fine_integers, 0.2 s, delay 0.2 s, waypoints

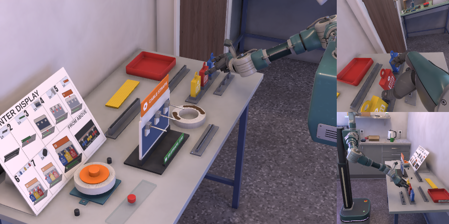R 584 -527 886, 81 -2 -58, 0 -100 3, 76, tips 15 1 125, 24 92 126, 7 92 126, -10 41 66, -21 39 59. Base. Camera -11 1247 1893, 34 -76 -55, -91 -41 0
58422,-52665,88606,27679,291,14252,7630,1479,108,12458,2371,9229,12568,663,9246,12553,-1004,4064,6633,-2098,3935,5947,0,0,0

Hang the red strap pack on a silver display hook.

59559,-53255,87206,27542,-88,14399,7601,1503,168,12451,2381,9180,12557,659,9263,12554,-1007,4064,6649,-2138,3935,5875,41,-28,-2
